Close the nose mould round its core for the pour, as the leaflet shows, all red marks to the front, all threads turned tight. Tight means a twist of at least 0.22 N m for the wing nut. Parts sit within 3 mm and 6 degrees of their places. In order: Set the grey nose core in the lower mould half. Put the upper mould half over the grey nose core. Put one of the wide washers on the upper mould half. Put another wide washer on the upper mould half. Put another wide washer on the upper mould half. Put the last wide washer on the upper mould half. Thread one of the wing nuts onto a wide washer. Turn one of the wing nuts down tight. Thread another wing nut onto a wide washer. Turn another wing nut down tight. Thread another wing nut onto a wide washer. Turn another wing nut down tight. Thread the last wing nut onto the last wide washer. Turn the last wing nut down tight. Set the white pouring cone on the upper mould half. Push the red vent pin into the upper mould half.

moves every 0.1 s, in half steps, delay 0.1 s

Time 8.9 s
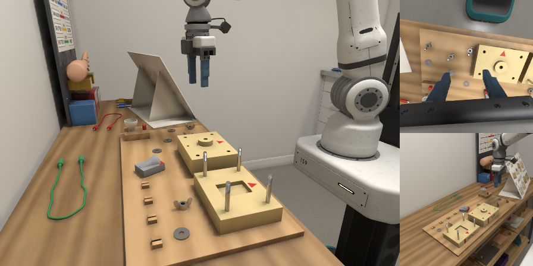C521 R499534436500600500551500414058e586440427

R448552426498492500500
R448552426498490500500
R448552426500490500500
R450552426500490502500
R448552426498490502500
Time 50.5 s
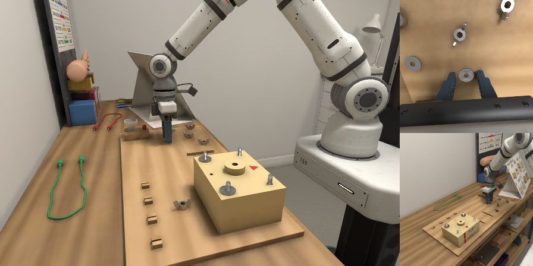C521 R474578444500600499529499404038e546461434

hold
hold
R500500500500500500479
hold
hold
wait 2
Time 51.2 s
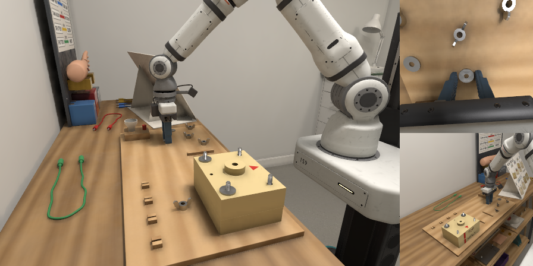C521 R474578444500600499529500404028e546461434

hold
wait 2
R506484492
R515466482
R529462463
R542468445
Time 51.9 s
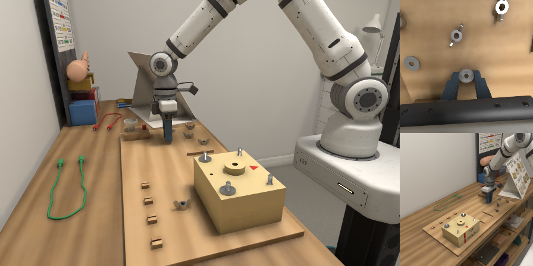C521 R476575442500600499529499404026e548459433

R552470428
R559468420
R563466418
R563466416
R563466416
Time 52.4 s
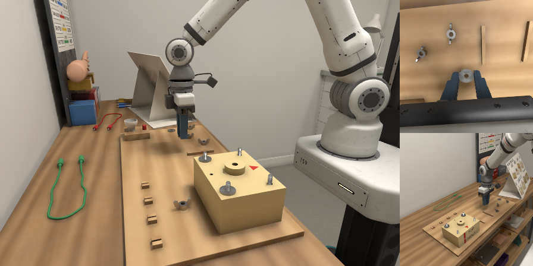C521 R490566423499600500529500404026e562449424

R563466416
R563466416
R563468416
R561468416500500498500
R561470416
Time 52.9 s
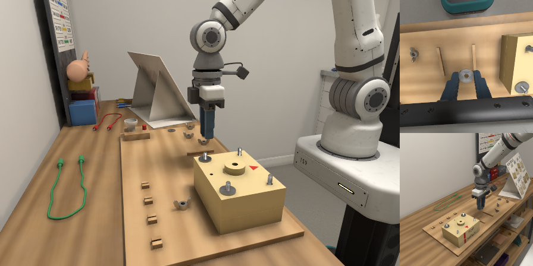C521 R507558400499600500529500404026e579442417

R559480420
R556490426
R540500447
R523506467
R510506486
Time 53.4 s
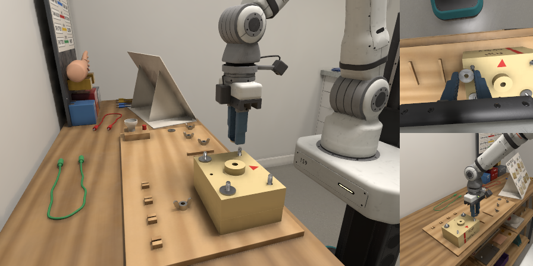C521 R521553381500600500529500404026e589440414

hold
hold
hold
hold
R500504500
R498508500
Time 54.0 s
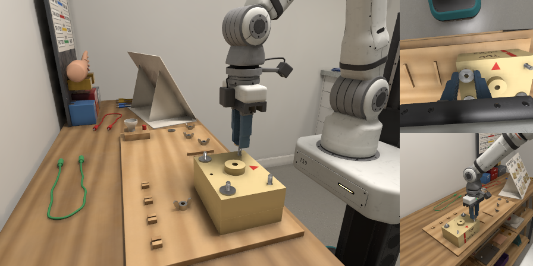C521 R523554379500600499529499404026e589440414

R498508500
R500506500
hold
R500504500
R500504500
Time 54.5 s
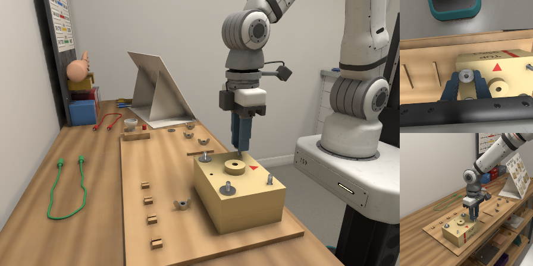C521 R522556379500600499529499404026e588440413

R500506500
R500508500
R500510500
R500510500
R500508500
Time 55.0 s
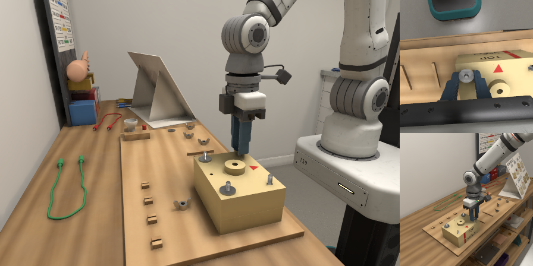C521 R522558379500600499529499404026e586441412

R500510500
R500510500500500500511
hold
hold
hold
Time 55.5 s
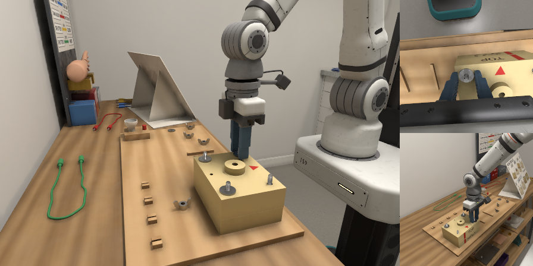C521 R522560379500600500529499404034e585441412

R500500500
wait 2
R500478502500502500500
R496458506
R491460520500506500500
R481480535500512500500
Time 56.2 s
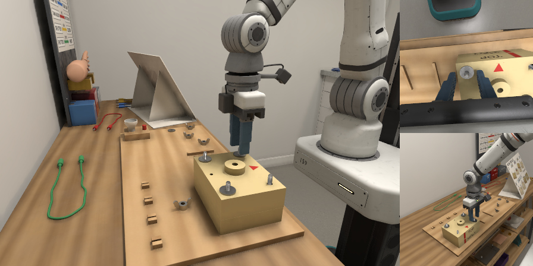C521 R522556379500600499528499404037e588440413

R470494553500518500500
R462502569500524500500
R457508583500528500500
R453514590502530500500
R451516594502532500500
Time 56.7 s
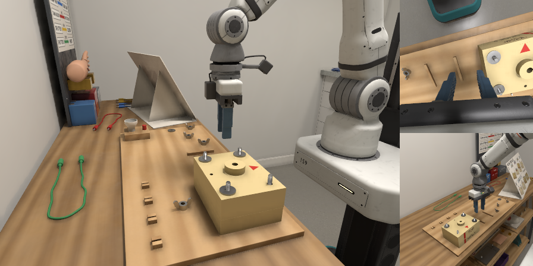C521 R514554395500600499510499401037e586440417

R451518594502532500500
R449518594502532502500
R449518594502532502500
R449518594500532500500
R449518594500532500500
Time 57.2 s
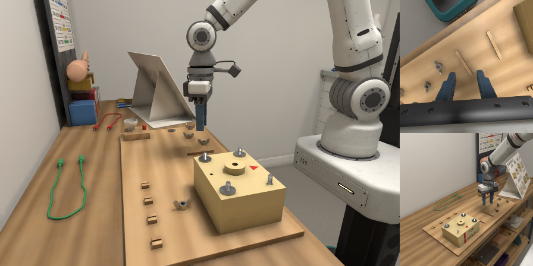C521 R501559420500600499480499402037e574444423

R449518594502532502500
R451516594502532502500
R451516594502532500500
R449518594502530500500
R449518592502530500500
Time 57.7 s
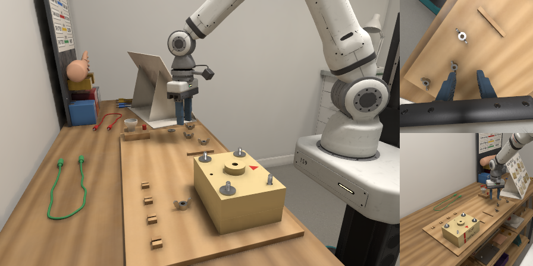C521 R487563446500600499452499412037e561450433

R451516590500530502500
R460514573500526502500
R472510555502520500500
R485504528502510500500
hold
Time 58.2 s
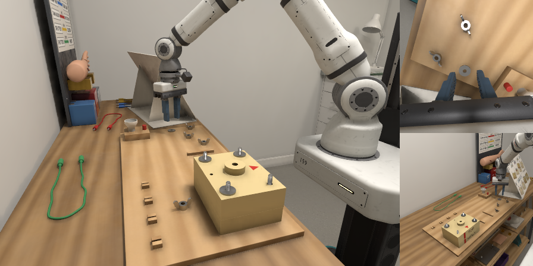C521 R476567467500600499432499427037e551459443

hold
hold
hold
R500500500
R500508500
R500526500
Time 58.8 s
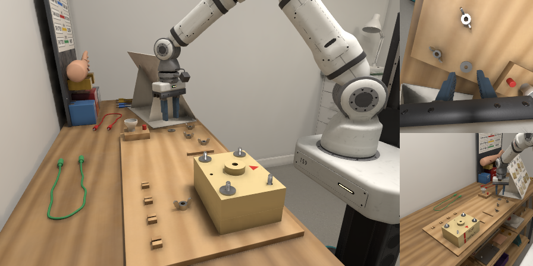C521 R475567468500600500431500427037e550459444

R500538500
R500542500
R502536500
R500526500
R500514500
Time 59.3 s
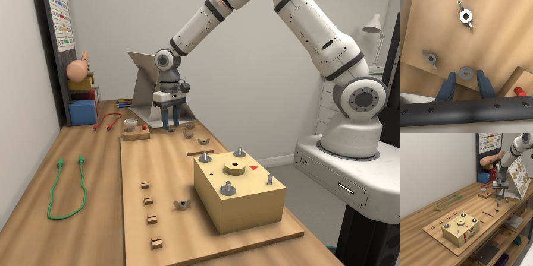C521 R475576468500600500431500427037e546462445

R500506500
hold
R500500500500500500480
hold
hold
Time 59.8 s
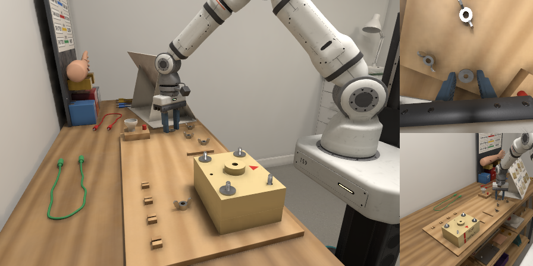C521 R475578468500600500431500427037e546463445

R500500500
hold
hold
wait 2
R504482492500498500500
R509466482500496500500
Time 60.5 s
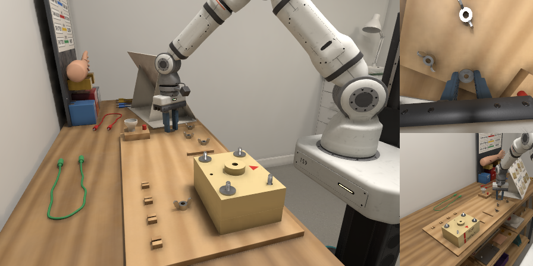C521 R475578468500600500432500427027e546463445

R517462467500492500500
R523470455500488500500
R530474435500484500500
R539474417500480500500
R545474411500476500500
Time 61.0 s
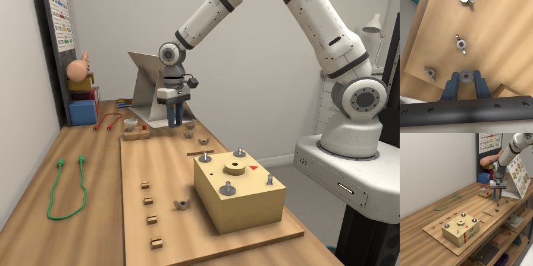C521 R481570455499600500440500420027e553456439

R545476409498476500500
R545478409498478498500
R543478409500476498500
R543478409500476500500
R543478409498476500500
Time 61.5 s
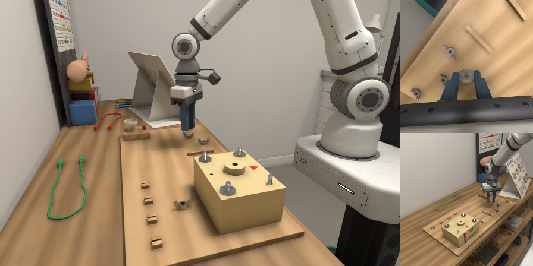C521 R493563430500600500459500409027e565448428

R545478409498476500500
R543478409500478498500
R543478409500478498500
R543478407498476500500
R545478409498476500500
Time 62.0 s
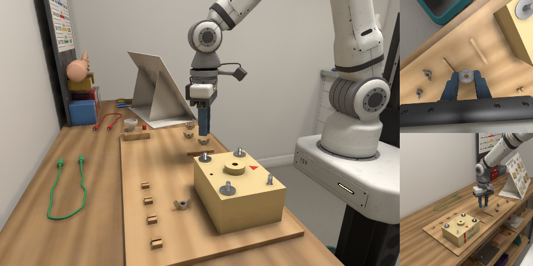C521 R505558405500600500480500402027e577443419

R545480409498476500500
R543484407498478498500
R543486407500478498500
R543490405500476500500
R545496405498476500500
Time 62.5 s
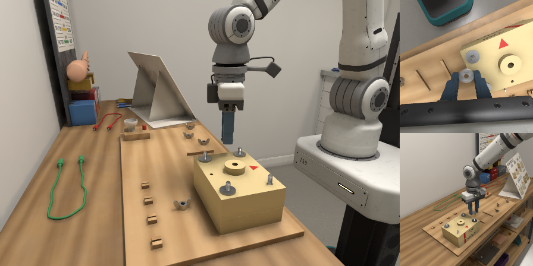C521 R517553380499600500502500400027e585441413

R543498407498476498500
R541500407498476498500
R541500411498478500500
R537500419500480500500
R526504443500486500500
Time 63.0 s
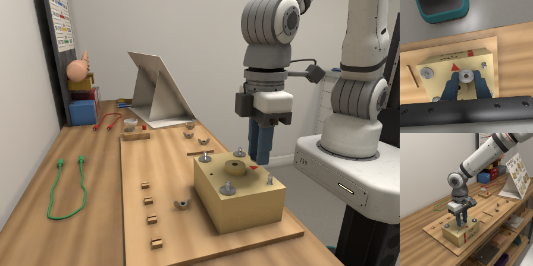C521 R529553356499600500523500403027e587441406

R513508466498492498500
R506504486
R502502496500498500500
hold
hold
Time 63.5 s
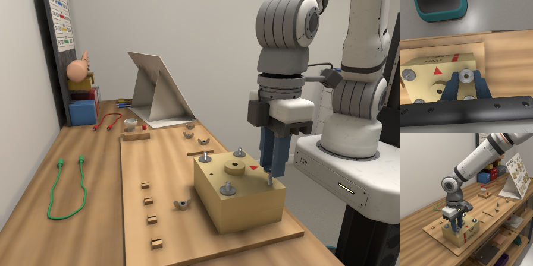C521 R532554349500600500529500404027e587442402

hold
hold
hold
R498498502
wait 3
R500502500
R502506500
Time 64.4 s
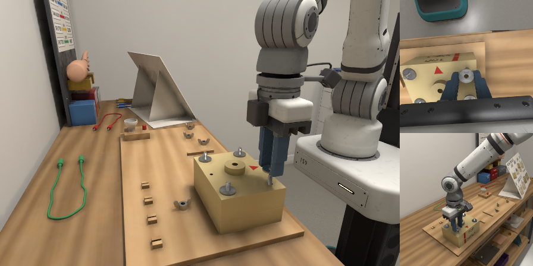C521 R531554349500600500529500404027e587442402

R502508498
R500508498
hold
R500504502
R500504502
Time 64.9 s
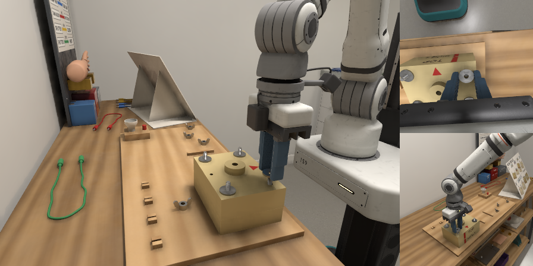C521 R531556349500600500529500404027e586443402

R500506500
R500506500
R500508500
R500510500
R500510500
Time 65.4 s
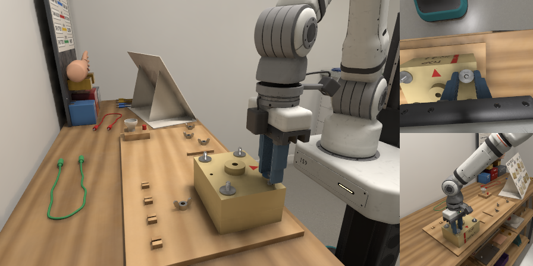C521 R531557349500600500529500404027e585443401

R500510500
R500510500
R500508500500500500511
hold
hold
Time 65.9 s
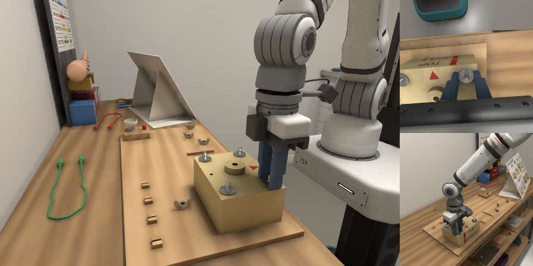C521 R531560349500600500529500404027e584444400

hold
hold
hold
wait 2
R498478500
R492458502500500500491
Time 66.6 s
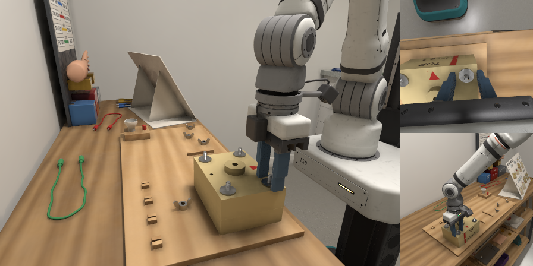C521 R531560349500600500529500404038e584444400

R476462507
R454480507
R428494510
R410498515
R402500517500498500500
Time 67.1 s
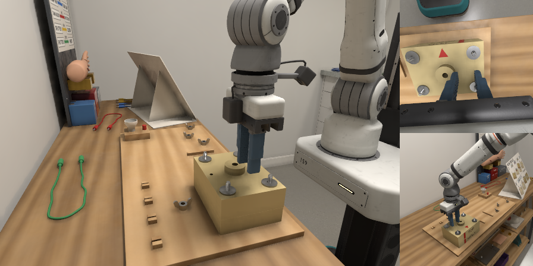C521 R519553351500600500529500404029e582444401

R404504517
R412514515
R420524515
R438536512500498502500
R460542507
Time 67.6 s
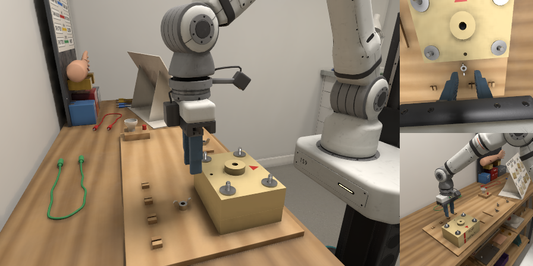C521 R496557356500600500530500405029e566451398

R482546503
R496546500
R500530500
hold
hold
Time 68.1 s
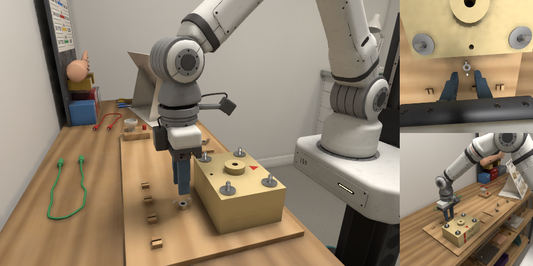C521 R492567356500600500531500405029e559456395

hold
R502518500500502500500
R504534500500504500500
R502540498
R502538500
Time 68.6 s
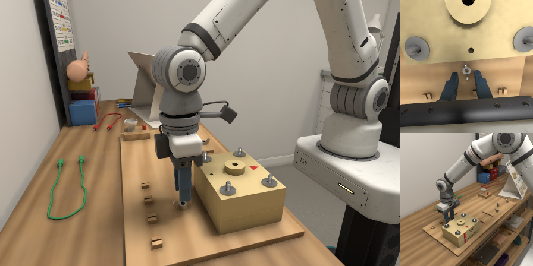C521 R492571356500600500529500404029e558457394

R502530500
R502522500
hold
hold
hold
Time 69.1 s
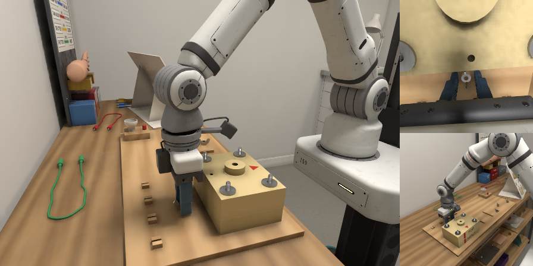C521 R493578356500600500529500404029e555460392

R500500500500500500479
hold
hold
hold
hold
hold
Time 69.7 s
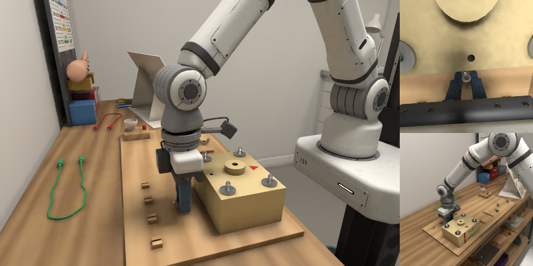C521 R492578356500600500529500404016e555460392

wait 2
R500472502500502500500
R500444502
R502420504500506500500
R504414506500514500500
R511424518500532500500
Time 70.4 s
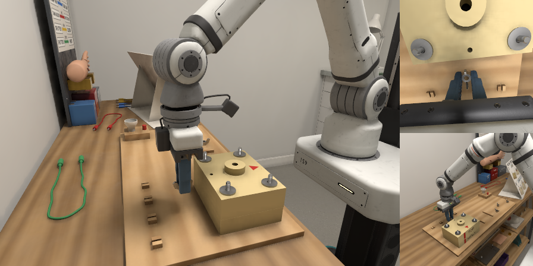C521 R493565356499600500525500403016e559456395

R519440529500552500500
R525460539500572500500
R532476547500586498500
R532488549500590498500
R530494547500586500500
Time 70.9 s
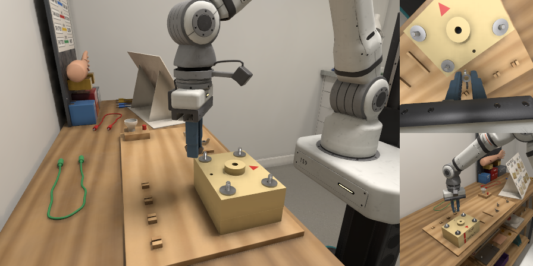C521 R499553366500600499466499406016e569448403

R523500535502568500500
R517502523502546500500
R508502512500524500500
hold
hold
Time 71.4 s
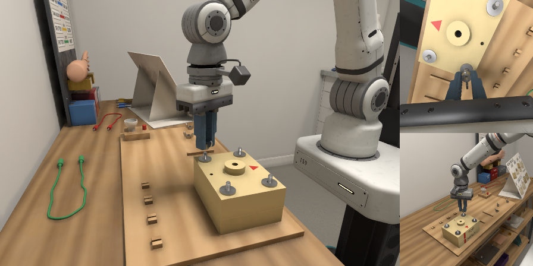C521 R504553373499600500427499431016e575445408

hold
R500502500
R500504500
R500508500
R500510500
R500508500
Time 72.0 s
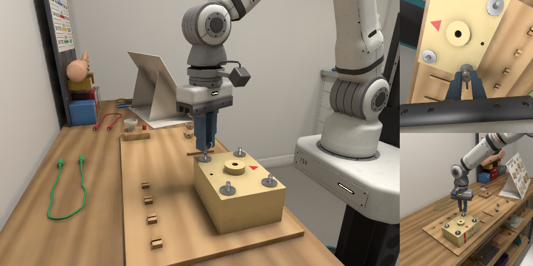C521 R504554373500600500428499431016e574445407

R500506500
R500506500
R500508500
R500508500
R500510500
